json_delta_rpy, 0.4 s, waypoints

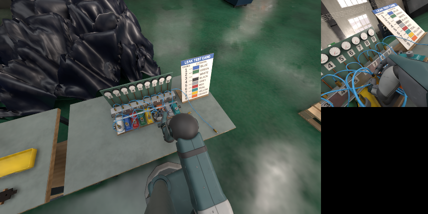R 54 615 886, -55 76 -34, 81 58 -1, 3, tips 16 34 107, 19 58 106, 7 46 62. Base. Head 70 60. Camera -38 236 1643, 17 47 -87, 94 -34 0

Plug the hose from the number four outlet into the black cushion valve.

{"arm": {"position": {"x": 0.0, "y": -0.4, "z": -5.1}, "rotation": {"roll": 0.0, "pitch": -0.1, "yaw": -0.1}, "grip": 0.00, "thumb": {"thumb_x": 3.6, "thumb_y": 14.1, "thumb_z": -7.1}, "index": {"index_x": 1.9, "index_y": -10.9, "index_z": -4.9}, "middle": {"middle_x": 0.0, "middle_y": 0.0, "middle_z": 0.2}}}
